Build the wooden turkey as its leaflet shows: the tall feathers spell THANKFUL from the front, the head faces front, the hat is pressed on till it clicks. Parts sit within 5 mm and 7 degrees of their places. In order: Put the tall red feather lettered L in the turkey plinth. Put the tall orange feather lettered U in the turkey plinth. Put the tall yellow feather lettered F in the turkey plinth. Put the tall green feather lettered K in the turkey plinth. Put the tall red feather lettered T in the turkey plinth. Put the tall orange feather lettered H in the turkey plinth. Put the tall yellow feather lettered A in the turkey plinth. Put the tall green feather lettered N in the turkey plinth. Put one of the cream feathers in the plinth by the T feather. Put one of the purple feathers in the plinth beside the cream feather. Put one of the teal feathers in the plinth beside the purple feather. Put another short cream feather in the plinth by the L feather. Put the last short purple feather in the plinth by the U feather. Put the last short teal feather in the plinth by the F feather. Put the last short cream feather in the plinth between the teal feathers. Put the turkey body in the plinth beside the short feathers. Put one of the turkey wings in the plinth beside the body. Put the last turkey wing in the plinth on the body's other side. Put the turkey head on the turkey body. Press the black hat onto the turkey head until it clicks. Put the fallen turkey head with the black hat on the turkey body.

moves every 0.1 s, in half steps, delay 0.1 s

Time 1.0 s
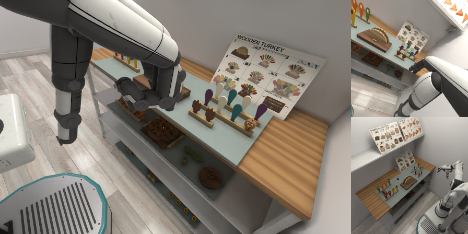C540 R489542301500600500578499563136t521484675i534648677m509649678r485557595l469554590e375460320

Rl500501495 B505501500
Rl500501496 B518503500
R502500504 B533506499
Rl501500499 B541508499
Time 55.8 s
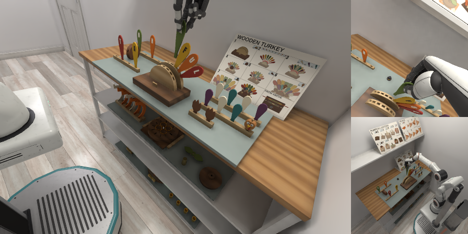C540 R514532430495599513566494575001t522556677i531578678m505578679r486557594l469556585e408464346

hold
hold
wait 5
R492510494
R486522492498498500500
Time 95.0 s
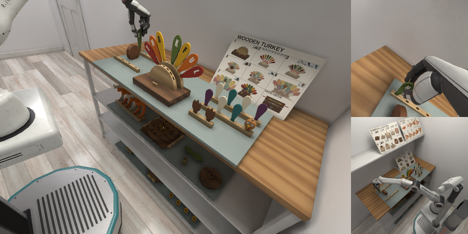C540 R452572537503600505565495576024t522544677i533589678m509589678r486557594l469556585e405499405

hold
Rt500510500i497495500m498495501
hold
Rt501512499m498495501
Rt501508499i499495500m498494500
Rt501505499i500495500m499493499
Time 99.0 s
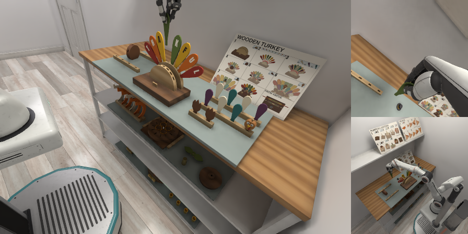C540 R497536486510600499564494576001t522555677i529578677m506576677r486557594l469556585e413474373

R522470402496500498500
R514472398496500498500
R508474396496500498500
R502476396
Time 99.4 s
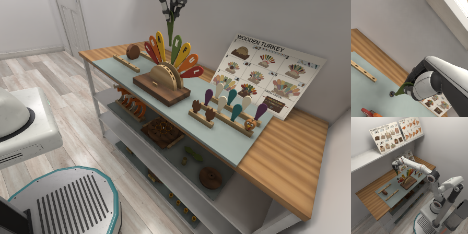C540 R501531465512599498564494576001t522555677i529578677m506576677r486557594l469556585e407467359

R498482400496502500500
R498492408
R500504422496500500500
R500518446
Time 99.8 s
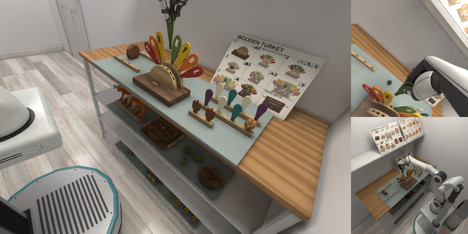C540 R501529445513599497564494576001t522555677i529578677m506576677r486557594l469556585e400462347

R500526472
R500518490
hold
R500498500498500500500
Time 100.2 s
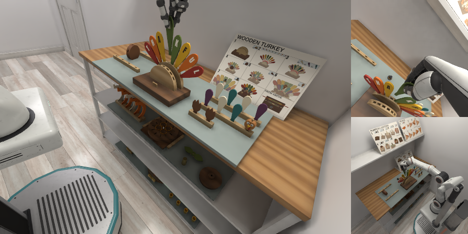C540 R501533442512599496564495576001t522555677i529578677m506576677r486557594l469556585e399462346

hold
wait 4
R498498498
hold
hold
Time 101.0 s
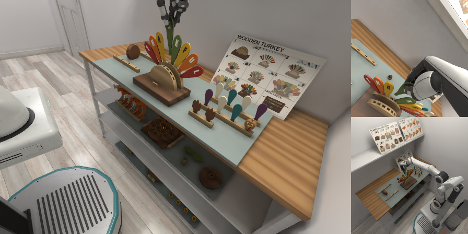C540 R501533442512599496564495576001t522555677i529578677m506576677r486557594l469556585e399462346

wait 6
R496508492500496502500
R492518488498494502500
R492524488498494502500
R494524490498496502500
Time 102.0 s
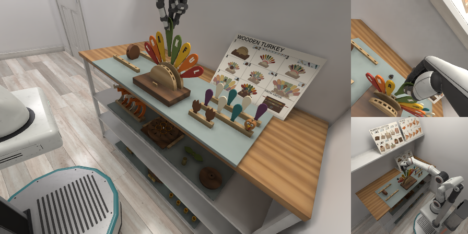C540 R500536441512599495562497578001t522555677i529578677m506576677r486557594l469556585e399462346

R498522492
R500520496500500502500
R500522496
R502522496
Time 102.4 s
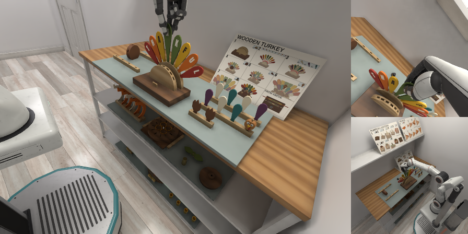C540 R500540440510599494561498579001t522555677i529578677m506576677r486557594l469556585e399462346

R502522496
R500522496
R500516496
hold
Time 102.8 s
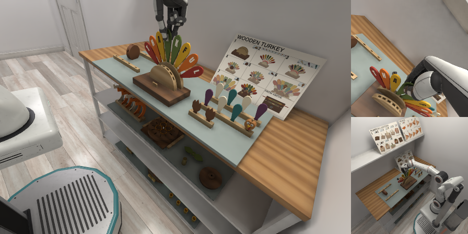C540 R500546439510599494561498579001t522555677i529578677m506576677r486557594l469556585e400462347

hold
hold
Rt499502499i500498499m500501500
Rt500501500i500499500m500499500
Rt500499500i500501500m500501500
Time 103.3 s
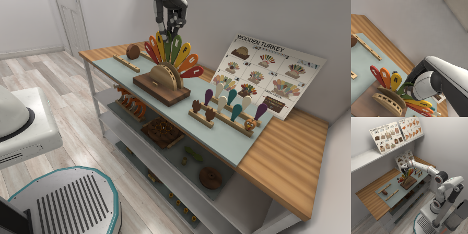C540 R500546439510599494561498579002t521554677i529578677m506577677r486557594l469556585e400462347

Rt500499500i500501500m500501500
Rt500498500i500502500m500502500
Rt500498500i499503500m500503500
Rt500491500i501509500m501509500
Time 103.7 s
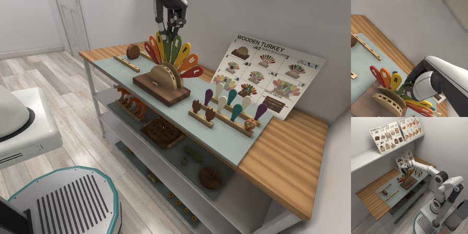C540 R500546439510599494561498579006t521552677i529580678m506579678r486557594l469556585e400462347

R498496498i503508500m502509500
R498482500i504506500m502507500
R496464502
R494450502i502501500m501501500
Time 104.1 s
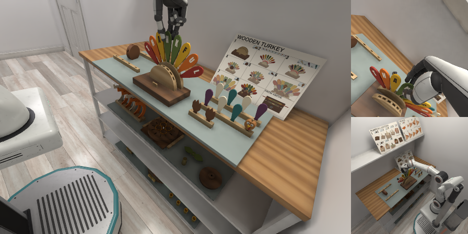C540 R500544440510599495561498579023t521544677i532589678m508588677r486557594l469556585e400462347

R494444500
R496438500
R496438500
R498450498m500501500
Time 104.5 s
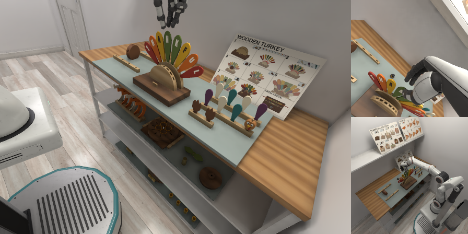C540 R499532440510599495561498579024t521544677i533589678m509589678r486557594l469556585e399462346

R500466496
R502482496
hold
R500498498
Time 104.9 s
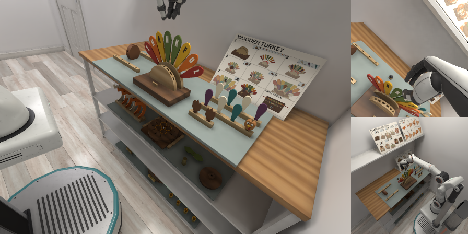C540 R499526440510599495561498579024t521544677i533589678m509589678r486557594l469556585e398462345

hold
B500499500
B497491500
B491477500
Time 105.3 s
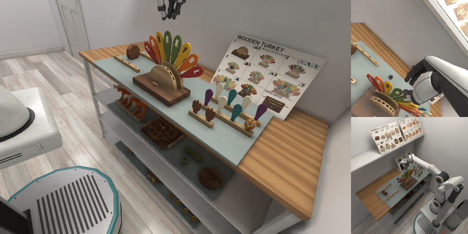C540 R499526440510599494561498579024t521544677i533589678m509589678r486557594l469556585e399462345

B486463500
B484454501
B484455501
B487463500
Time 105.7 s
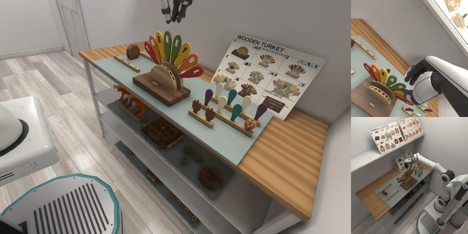C540 R505525423510599495561498579024t522544677i533589678m509590678r486557594l469556585e403462331

B492477500
hold
hold
hold
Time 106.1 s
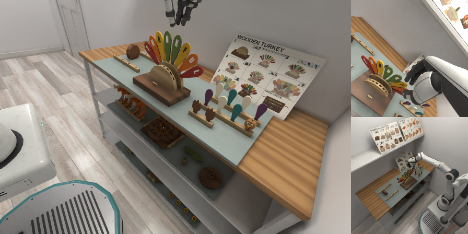C540 R508526415510599495561498579024t522544677i533589678m509590678r486557594l469556585e407462321

hold
hold
hold
hold
hold
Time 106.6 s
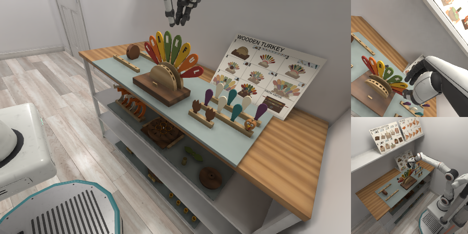C540 R508526415510599494561498579024t522544677i533589678m509590678r486557594l469556585e407462321

hold
Re500508500
R498496498e500516500
Re500520500
R500496498e502522500
Re502526502
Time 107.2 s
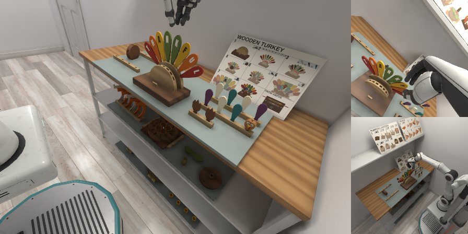C540 R508525415510599495561498579024t522544677i533589678m509590678r486557594l469556585e407465321

Re502532502
Re502534502
Re504538504
R500496498e504540504
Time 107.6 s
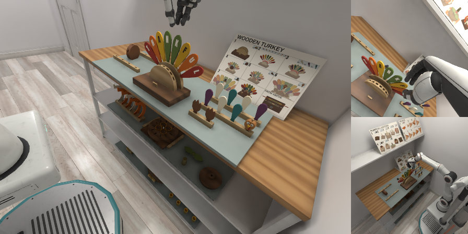C540 R508526415510599495561498579024t522544677i533589678m509590678r486557594l469556585e408471321

Re506542504
Re506542506
Re506542506
Re508542506
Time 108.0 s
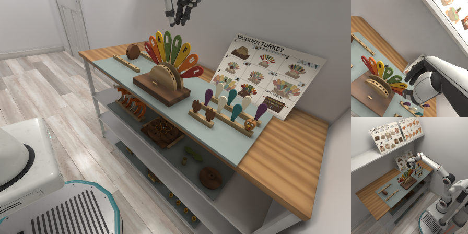C540 R508525415510599495561498579024t522544677i533589678m509590678r486557594l469556585e409480322

Re508544508
Re510544508
Re510544510
Re510544510
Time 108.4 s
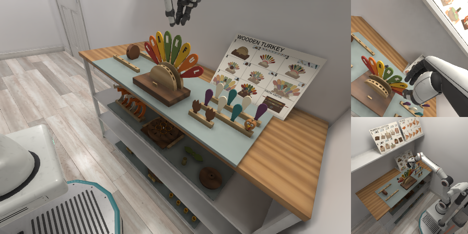C540 R508525415510599495561498579024t522544677i533589678m509590678r486557594l469556585e410490323

Re512546512
Re514546512
Re514546514
Re516546514
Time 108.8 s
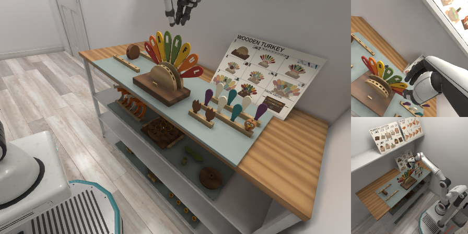C540 R508525415510599495561498579024t522544677i533589678m509590678r486557594l469556585e413499325

Re514540512
R500500498e512530510
Re508522508
hold
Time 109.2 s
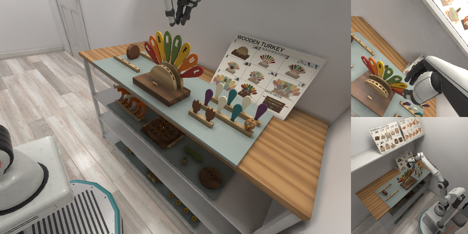C540 R508525415510599495561498579024t522544677i533589678m509590678r486557594l469556585e415508328

Re504512504
hold
hold
hold
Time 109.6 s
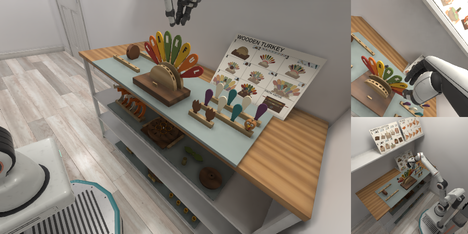C540 R508525416510599495561498579024t522544677i533589678m509590678r486557594l469556585e417510329

hold
R510510488502500500500
R524520478506500498500
R540532468510500496500
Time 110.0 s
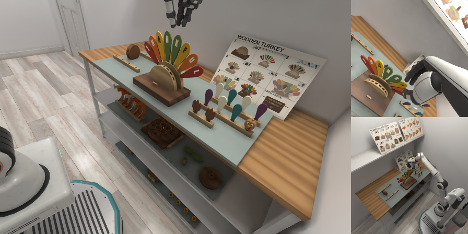C540 R510527414510599495561497579024t522544677i533589678m509590678r486557594l469556585e416510328

R552540458514500494500
R562550450516498494500
R570556446516498494500
R570558446516500494500
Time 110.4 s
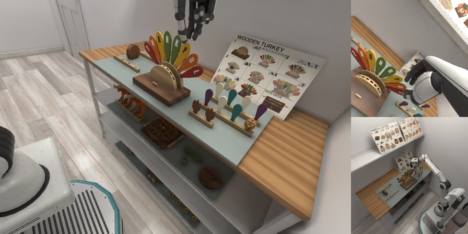C540 R522537406514599505560487579024t522544677i533589678m509590678r486557594l469556585e413508322

R568556446516500494500
R566554448516500492500
R566554450516500492500
R564554452516500494500
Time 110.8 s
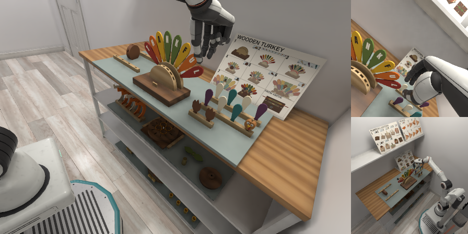C540 R537549396518597517558476578024t522544677i533589678m509590678r486557594l469556585e414508318

R564554450516500494500
R562556452514500494500
R558556456514500494500
R550558462512500494500
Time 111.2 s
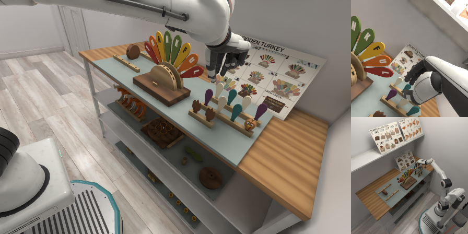C540 R551560386522594527556465575024t522544677i533589678m509590678r486557594l469556585e421509316

R540558468510500494500
R524548482
R510538490502502498500
R500520498
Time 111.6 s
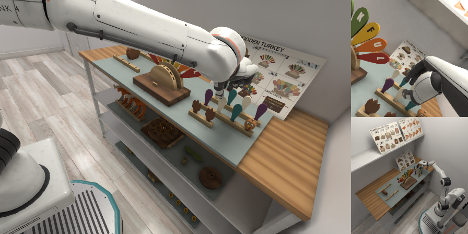C540 R559572381524591533555459573024t522544677i533589678m509590678r486557594l469556585e428512315

hold
R498496500500500500500
hold
R498498498
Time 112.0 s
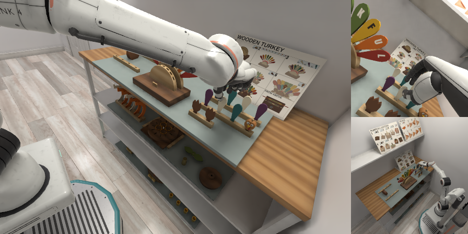C540 R559574381525591533555459572024t522544677i533589678m509590678r486557594l469556585e428512315

Rt500509500i498506500m498506500
Rt502516498
Rt502517497i498506500m498506500
Rt503518495i498507500m499507500
Ri498507500m499507500
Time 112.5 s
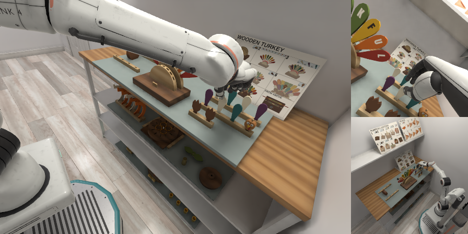C540 R559574380525591533556459572017t523557675i531595678m507595678r486557594l469556585e428512315

hold
hold
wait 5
R496498500
hold
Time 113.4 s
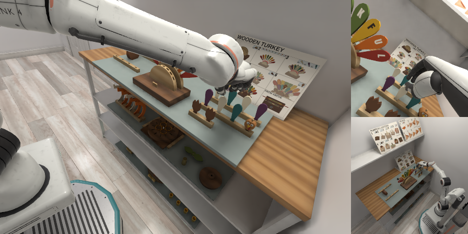C540 R559574380525591533556459572012t525569672i530602678m506602678r486557594l469556585e428512315

R498498500
hold
R498498500
R498500500
R498510496
R500524492
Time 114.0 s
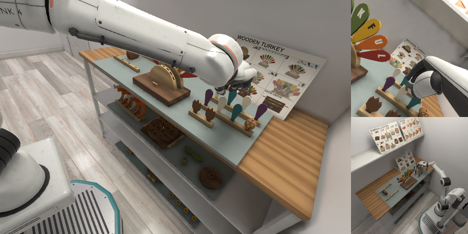C540 R559574381525591533556459572012t525569672i530602678m506602678r486557594l469556585e428512315

R500534494500500498500
R498538498
R496534498
R498526498
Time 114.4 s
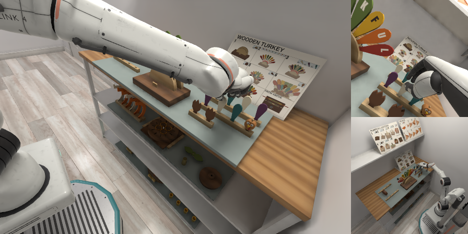C540 R559581380525591533555458572012t525569672i530602678m506602678r486557594l469556585e429513315

R498514498
hold
hold
hold
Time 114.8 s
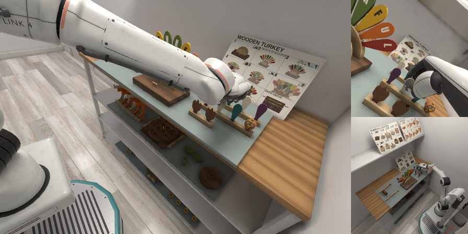C540 R559585380525591533555458572012t525569672i529602678m506602678r486557594l469556585e430513315

hold
Rt501506498i501495501m500494501
hold
Rt501505498i500495501m500494501
Ri500493499m500495499
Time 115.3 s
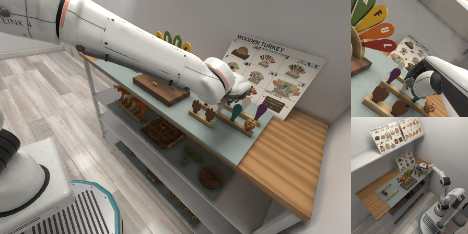C540 R559585380525591533555458572003t526573670i530598679m506597679r486557594l469556585e430513315

Rt500503498i499492499
Rt499503497i499492499m500497499
Rt499505496m500496499
Rt499507495m500496499
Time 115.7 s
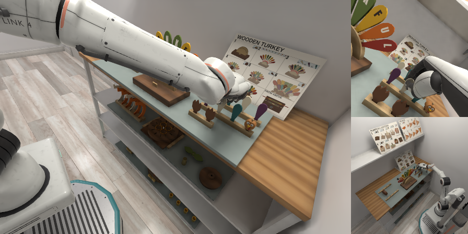C540 R559585380525591533555458572000t525572670i529594679m506594678r486557594l469556585e430513315

Rt500510495i500495499m500496499
Rt500512495
hold
hold
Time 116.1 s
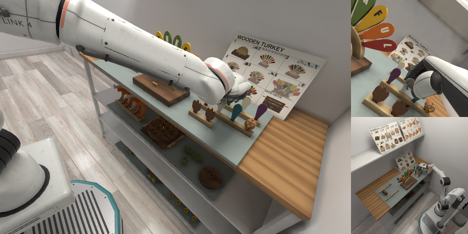C540 R559585380525591533555458572000t525574669i529595679m505593678r486557594l469556585e430513315

R498480500t498501500m501500500
R498462500
R492448502498498500500
R486448504496498500500t498503499m500499499
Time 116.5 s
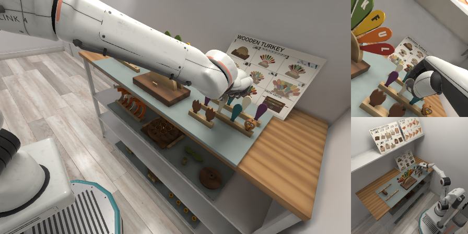C540 R559578380525591533555459573000t524573670i529594679m506595679r486557594l469556585e429512315

R474434510492498498500t499505498m499497498
R458422516486498496500t499506498m499496498
R444418524482498494500
R436424528480498494500
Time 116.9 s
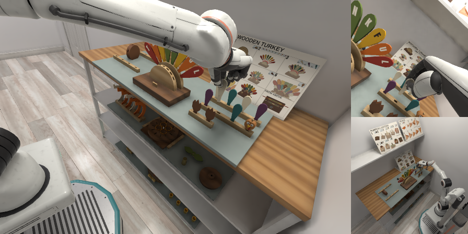C540 R551563383527593525553464577000t524573670i529594679m505595678r486557594l469556585e419509315

R428434532480496494500
R420442538480496494500
R412454544478494492500
R408464548478494492500
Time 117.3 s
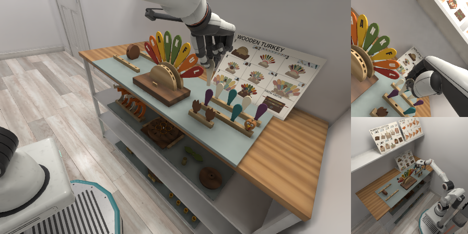C540 R537552390531594513550472582000t524573670i529595679m505595678r486557594l469556585e410507315

R406470550480492494500
R406476550482492494500
R408484552484492494500
R406486558486492494500
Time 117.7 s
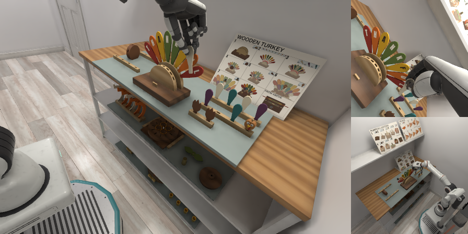C540 R517546400536593500544482588000t524573670i529595679m505595678r486557594l469556585e399505312

R410490562488494494500
R416498566490494494500
R418504572490494494500
R422508574492494494500
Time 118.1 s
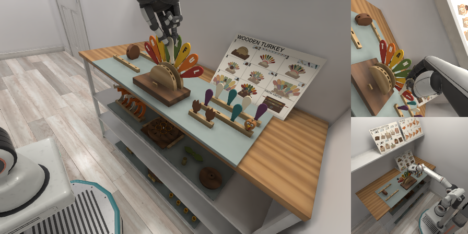C540 R498545414542591493540488591000t524573670i529595679m505595678r486557594l469556585e394505309

R424510574492494492500
R424512572492496490500
R422512574494496486500
R426512572496496484500
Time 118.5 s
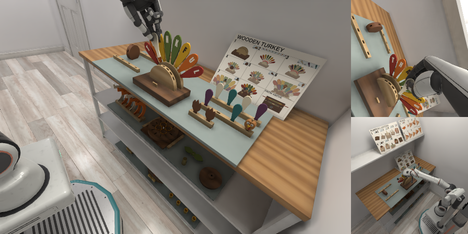C540 R482547431549587488537492593000t524573670i529595679m505595678r486557594l469556585e396505313

R432514564498498484500
R436518558498498482500
R448522550500500478500
R460528540500502478500
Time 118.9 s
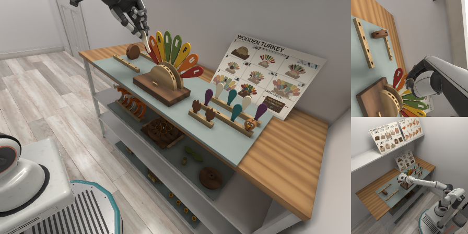C540 R468550445560579487535489593000t524573670i529595679m505595678r486557594l469556585e397506319

R474536528500502478500
R488542518500502476500
R506548506500504478500
R516548496500502480500
